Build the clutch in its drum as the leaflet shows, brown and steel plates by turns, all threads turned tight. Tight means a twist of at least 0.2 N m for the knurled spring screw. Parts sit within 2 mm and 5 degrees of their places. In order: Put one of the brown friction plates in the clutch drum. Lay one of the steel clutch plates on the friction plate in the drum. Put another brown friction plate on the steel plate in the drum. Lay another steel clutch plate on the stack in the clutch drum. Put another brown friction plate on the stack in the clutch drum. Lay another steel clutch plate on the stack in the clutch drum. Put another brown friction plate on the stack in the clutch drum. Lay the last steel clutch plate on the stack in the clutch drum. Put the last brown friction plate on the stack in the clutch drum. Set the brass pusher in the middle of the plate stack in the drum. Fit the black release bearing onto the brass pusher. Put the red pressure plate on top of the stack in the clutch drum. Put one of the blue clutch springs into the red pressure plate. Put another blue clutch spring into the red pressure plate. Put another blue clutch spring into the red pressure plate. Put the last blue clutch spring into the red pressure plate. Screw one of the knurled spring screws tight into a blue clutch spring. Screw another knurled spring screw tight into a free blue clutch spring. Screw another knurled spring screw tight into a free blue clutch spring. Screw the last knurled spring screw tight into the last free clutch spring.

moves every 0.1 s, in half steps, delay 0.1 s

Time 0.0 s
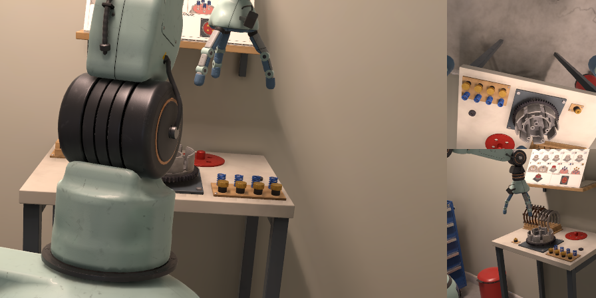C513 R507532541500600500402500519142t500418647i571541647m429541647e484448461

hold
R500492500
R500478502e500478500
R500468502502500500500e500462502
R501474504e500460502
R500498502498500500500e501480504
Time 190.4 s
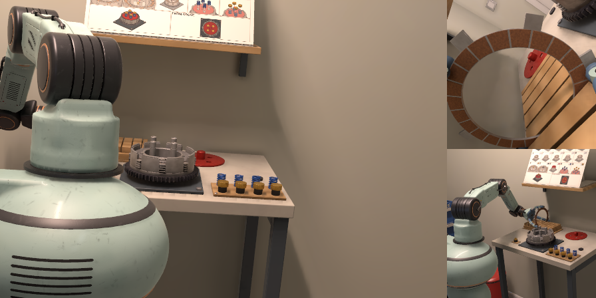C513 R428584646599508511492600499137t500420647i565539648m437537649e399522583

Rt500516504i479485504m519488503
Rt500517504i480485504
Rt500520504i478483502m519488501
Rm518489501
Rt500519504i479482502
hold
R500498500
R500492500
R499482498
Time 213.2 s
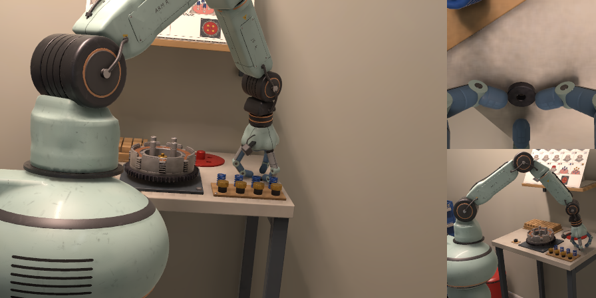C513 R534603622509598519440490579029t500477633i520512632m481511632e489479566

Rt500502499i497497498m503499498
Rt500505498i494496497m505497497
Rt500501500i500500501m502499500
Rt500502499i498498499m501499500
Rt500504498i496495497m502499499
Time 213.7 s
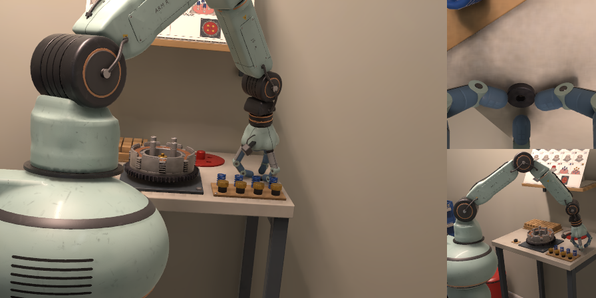C513 R534603622509598519440490579026t500476633i519512633m486508631e490479566

Rt500506497i493494495m505497497
hold
Rt500507497i493493495m504498498
Ri494492496
hold
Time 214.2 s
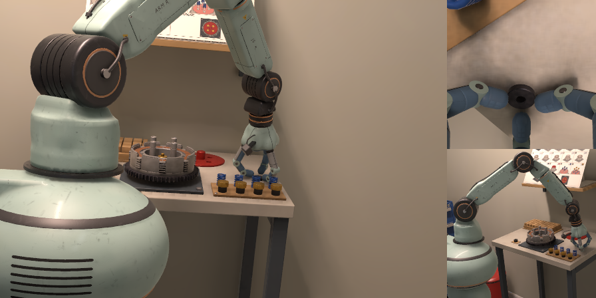C513 R534603622509598519440490579021t500477633i517513632m491505629e490479566

hold
R500496500
R497490499i496491495
R489478496500506500500
R474464490500514500500
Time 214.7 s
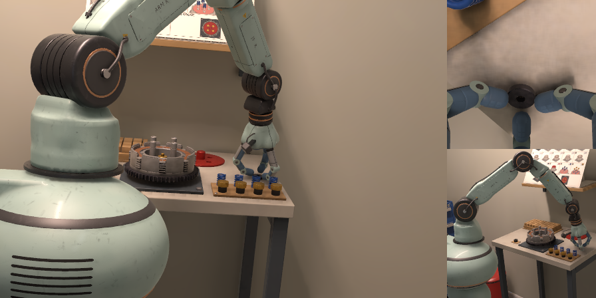C513 R534602622509598519440490579020t500477633i517513632m491505628e489478566

R448454481500526500500i496490496
R427446473500538500500
R414442468498544501500
R411442467499546503500
R410440465499548503500
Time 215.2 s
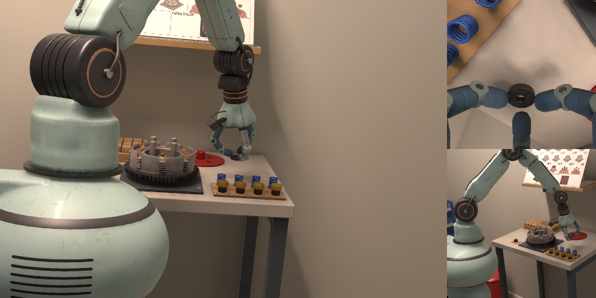C513 R516588616514598516467490594021t500477633i517513633m491505628e477464560

R408440464499550503500
R408446466498548501500
R407452467498548501500
R404470466498550501500
R404490466499548503500
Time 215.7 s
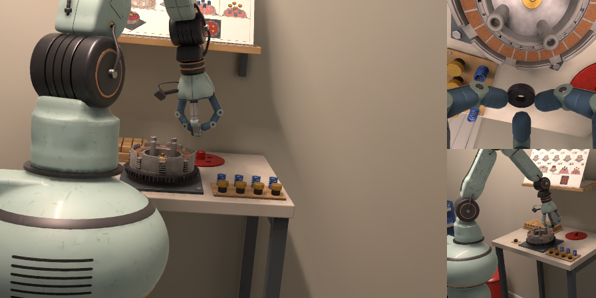C513 R492574606520598508512489599021t500477633i517513633m491505628e459450548

R422514471501540502500
R443532479500530500500t500507496i496490496
R468540488498518501500
R488538497
R497530499
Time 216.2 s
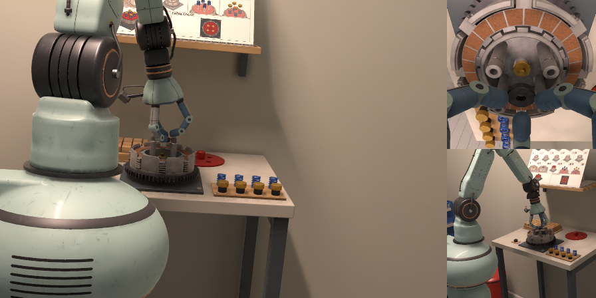C513 R476579600521598503538489592021t500477633i518512633m491505628e451449548

R500518500
hold
R500502500
hold
hold
R498506501501500497500
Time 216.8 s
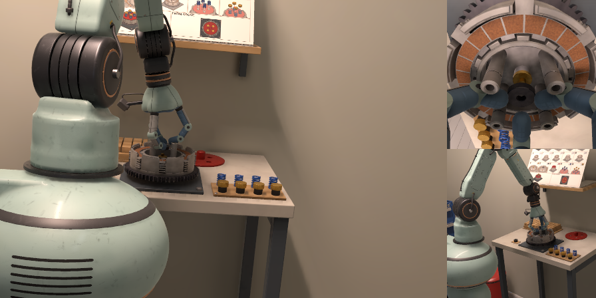C513 R476584600521598502539490592021t500477633i518512633m491505628e452451551

R499514503500500496500
R499516503
R498512501
R500508500
R500506500
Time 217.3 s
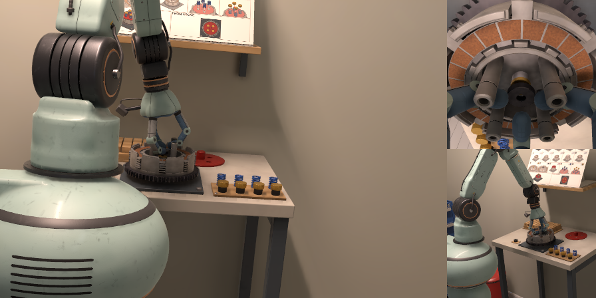C513 R475587600523597502539489592021t500477633i518512633m491505628e451453554

hold
R500502500
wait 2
Rt500504498i497495498
Rt500499500i499500500
Rt500498500i502501500m498501500
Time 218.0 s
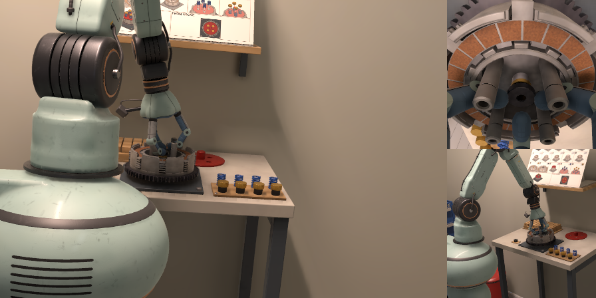C513 R475587600523597502539489592021t500477633i518512633m491505628e452453554

Rt500495500i504502500m496502500
Rt500495500i506503500m490506502
Rt500498499i503501499m490506503
Rt500501499i501499499m491505503
hold
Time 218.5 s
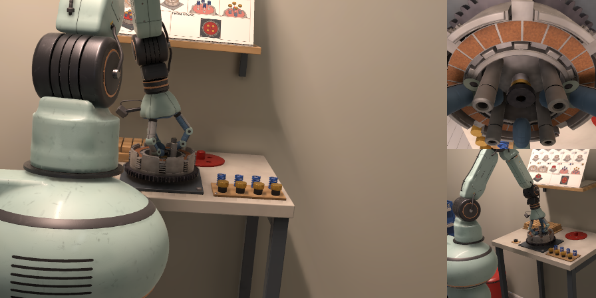C513 R475587600523597502539489592034t500472633i523515633m482511630e452453554

Rt500501500m497502502
hold
R500496500
R500490500
R500484500m499500500
R500484500
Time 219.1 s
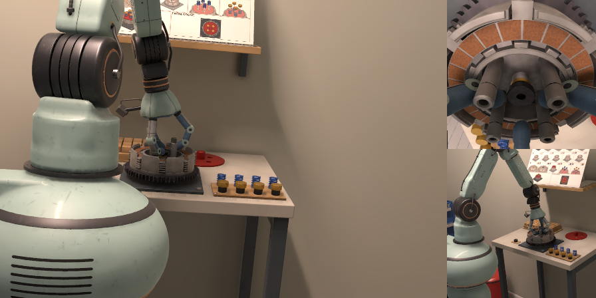C513 R475586600523597502539489592036t500474632i523513633m478513633e452452553

R500488500
hold
hold
hold
R500500500501500502500t500512500i490494500m510494500
R502500499501500506500t500502499i498498499m503499499
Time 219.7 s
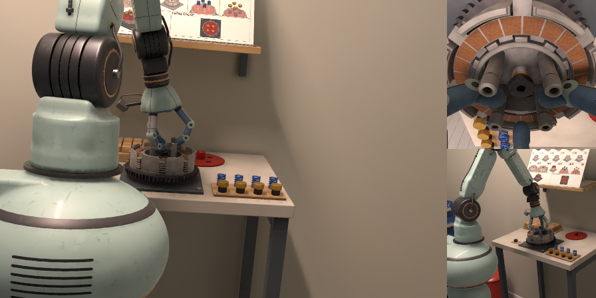C513 R475584600523597502539489592037t500474632i523513633m477513633e451451552

R504502498499500512500t500503500i497498500m503498500
R502504499498500514500t500502500i496497500m504498500
R502504499498500514500t500507500i496498500m504498500
R502504499499500513500t500504500i496498500m504498500
R502508499500500509500t500504500i497498500m503498500
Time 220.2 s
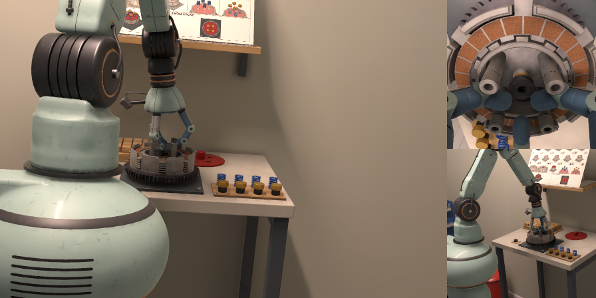C513 R476584600513599501539494592020t500482633i516509633m485509633e454452552

R502512499498500505500t500500499i498499499m502499499
R500512500499500503500t500502498i495497497m505497497
R500512500t500500499i499499499m501499499
R500512500t500502500i497498499m503498499
R500512500t500504499i496498498m504498498
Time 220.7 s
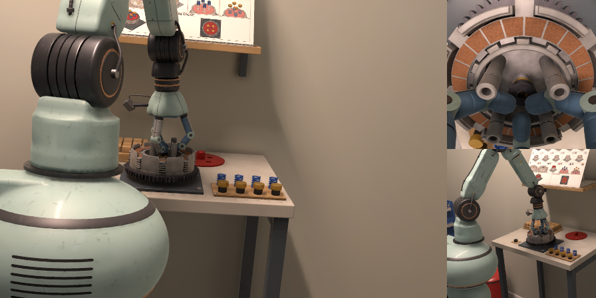C513 R476587600508600501540496592011t500485631i511506631m489506631e456453554

R500516500t500504499i495497498m505497497
R502518499t500503499m504497497
R500516500t500501501i500499502m502499500
R500516500t500499503i502501503m500501501
Rt500498503i503501503
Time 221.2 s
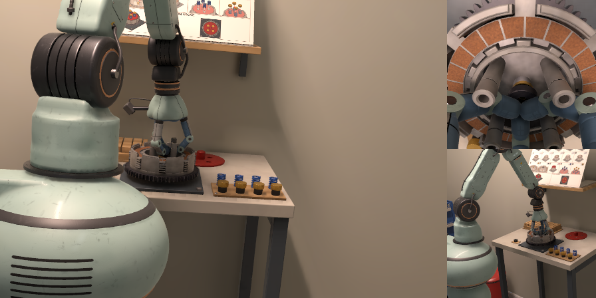C513 R476589600508600501540496592001t500491628i506504627m492504629e456454555

Rt500497504i504501504m499502502
Rm499502501
Rt500496504i505502504m498502501
Rt500496505i505502505
R500508500t500494505i507503505m497502501
R500500500t500489505i511505505m493504501
R500482500t500487505i513507505m491505501
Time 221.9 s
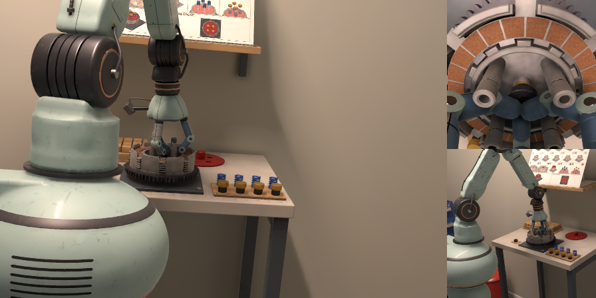C513 R476589600508600501540496592005t500490628i507505628m488507632e456454555

R498464501t500491504i511505505m495503501
R498450501t500490501i511506502m492504500
R500444500t500494500i507504501m494503500
R500454500i504503500
R500472500
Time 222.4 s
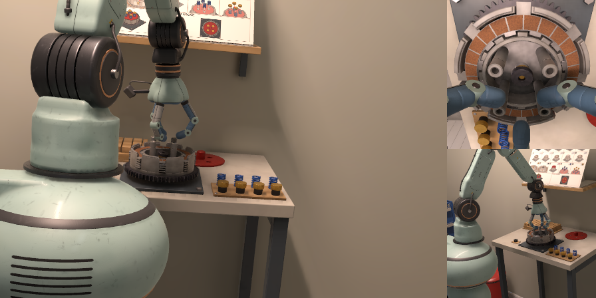C513 R476578600508600501540496592036t500474632i523513633m478513632e454449548

R500488500
R500496500
hold
hold
R498500501501494502500t500513500i490494500m510494500
R497500499499484503500
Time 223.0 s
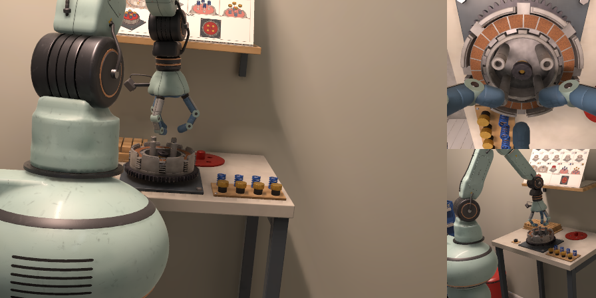C513 R476575600508600501540496592038t500473632i523514633m476513632e454448545

R495502498499472503500t500507500i493496500m507496500
R491502500500460504500t500500499i497498498m503499498
R488500499499452507500t500501500i497498500m503499500
R488500499499450507500t500499500i498499499m502499499
R489502500501450506500t500501499i495497498m505497498
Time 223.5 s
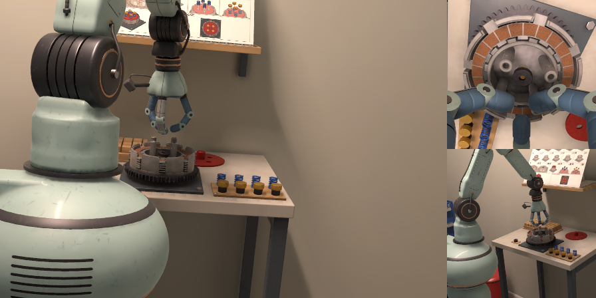C513 R474575600504600502511498599017t500484632i514508632m486508632e454447544

R488502499499450507500t500501500i499499500m501499500
R490502498499450507500t500503499i497498499m502498499
R491500500499450507500t500500501i500500501m499500501
R488500499498452505500t500502499i497499499m503498499
R488502499500456504500t500500501i502501502m499501502
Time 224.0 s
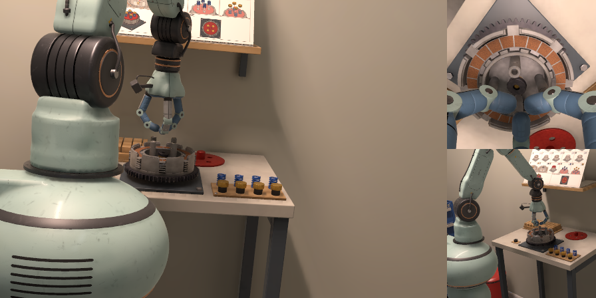C513 R470575600496600501465497594010t500486632i510506631m489506631e454448545

R493502499500466504500i502501501m499501501
R496500500499478503500
R498500501501490502500
hold
R500500500500500500500
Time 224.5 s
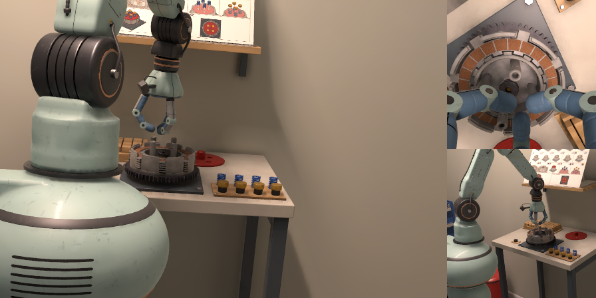C513 R468576599493600500441496581012t500486633i512507632m488507632e455448546

hold
R500502500
R500512500
R500526500
R500538500
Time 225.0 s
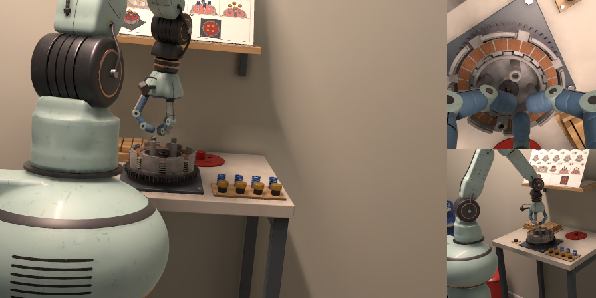C513 R468576599493600500441496581012t500486633i512507632m488507632e455449546

R500544500
R499538498
R500526500
R500516500
R500512500
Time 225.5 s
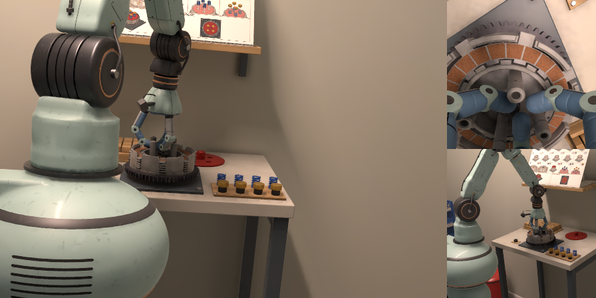C513 R468586599493600500441496581012t500486633i512507632m488507632e457453553

R500512500
R502514499m499500501
R502514499
R500514500m498500502
R500516500t500498502m497500503
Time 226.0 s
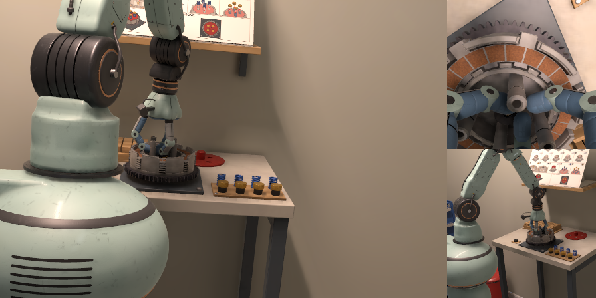C513 R469588599493600500441496581010t500487631i512507632m490507630e457454555

R500516500t500498503m496500504
R500516500t500497504m495501505
Rm494501506
Rt500496505
Rt500495506m493501507
Rt500488506i506504500m486505507
R500510500t500483506i508505500m481507507
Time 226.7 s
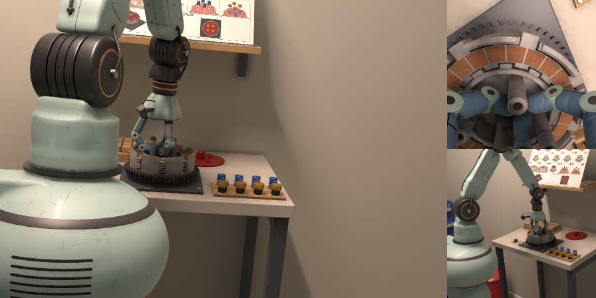C513 R469589599494600500441496581009t500488630i512507632m491507630e457454555

R500502500t500481506i507504500m479509507
R501486502t500484505m480509507
R501468502t500492501i504502500m482509505
R501450502t500501498i504502500m491505501
R500442500t500504497m504500497
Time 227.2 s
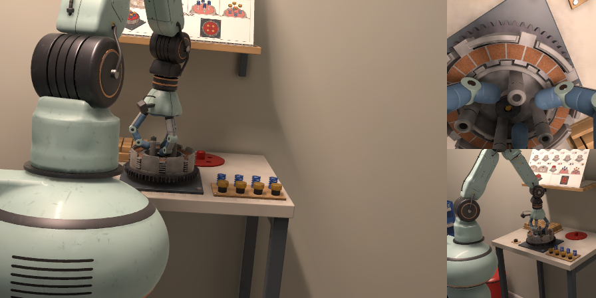C513 R469585599493600500441496581043t500468635i520512632m470515636e456452552

R499456498t500504498m509497496
R500472500m508497497
R500486500m505498499
hold
hold
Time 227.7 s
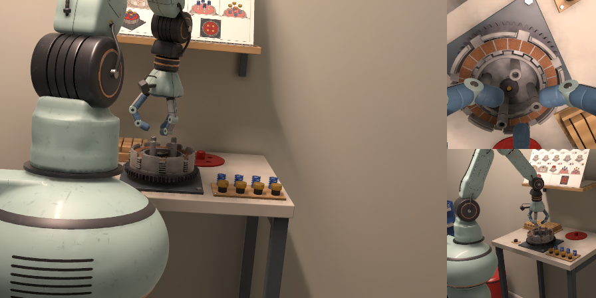C513 R469575599493600500441496581039t500473633i523513632m475514633e454448545

hold
R503502501500506500500t500512500i490494500m510494500
R505502502499516498500m511494500
R509500500500530496500t500510500i491495500
R511500500502540495500t500499499i498499498m503498498
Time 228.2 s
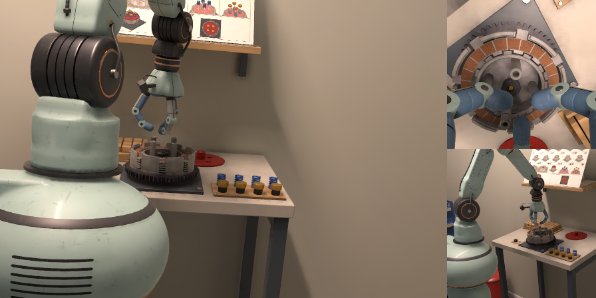C513 R469575599493600500446497584022t500482633i517510633m483510633e455448545

R512502501502546495500t500501500i498499500m502499500
R512502501499550494500t500499499i498499499m502498499
R513502501499550494500t500502499i495497498m505497498
R513500501500548496500t500501500i499500500m501499500
R513500501500550496500t500503499i498499498m503498498
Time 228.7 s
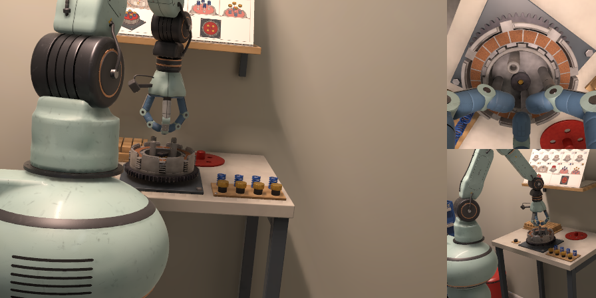C513 R472575600499600502485498599013t500484632i512507632m489507632e454448545

R512502501501550493500t500500501i500500501m499500501
R512502501501548493500t500501501i501501502m498501501
R512502501500544496500i502501502
R510500502500534496500
R505500502500522496500
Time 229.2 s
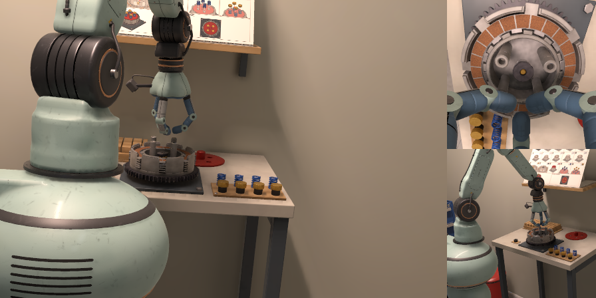C513 R476576600505600501530497595011t500486633i512507632m489506632e455448545

R503500501
R500500500500502500500
R500500500
hold
R500502500
R500514500
R500526500
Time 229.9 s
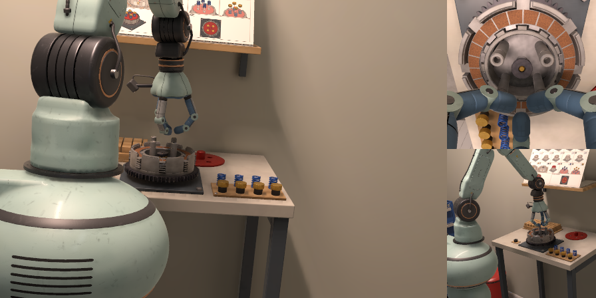C513 R477576600507600501539496592012t500486633i512507633m488507632e454448546

R500538500
R500544500
R499538498
R499526498
R500516500
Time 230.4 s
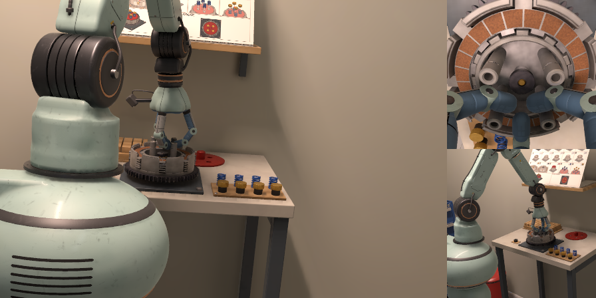C513 R477585600507600501540497592012t500486633i512507633m488507632e456452552

R500512500
R500512500
R500512500
R500512500
R500514500
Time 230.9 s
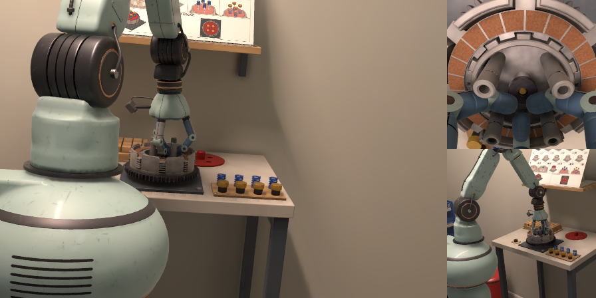C513 R477588600507600501539496592011t500487631i512507632m488507632e457454555

R500516500t500498502
R500518500i502500503
Rt500497504
Rt500496505i504501505
Rt500497503i502500503m502499499
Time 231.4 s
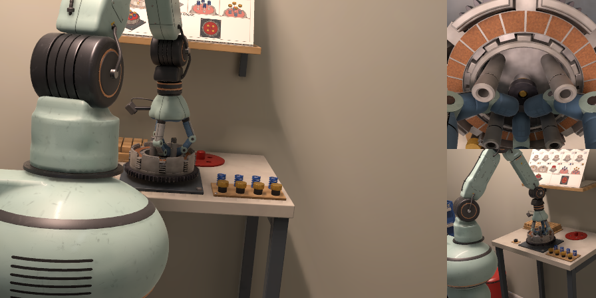C513 R477589600507600501539496592009t500488630i509506629m488507632e457454555

Rt500500501i499499500m505498497
Rt500501501i498498500m506497496
R501508502t500498502i502500501m501499498
R501498502t500491504i508504504m493504502
R501480502t500488505i512507505m488507503
R500462500t500491504i509506504m492505503
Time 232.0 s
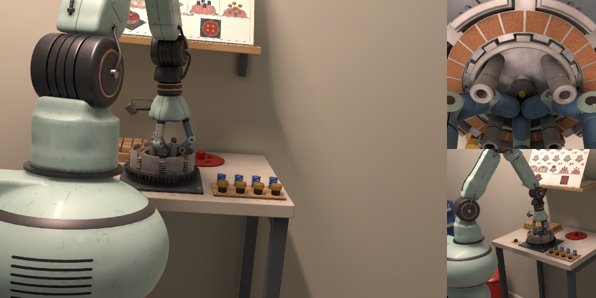C513 R477589600507600501539497592007t500487629i509505629m490505630e457454555

R499448498t500490501i510506502m490506501
R500444500t500494500
R500456500
R500470500
R500486500
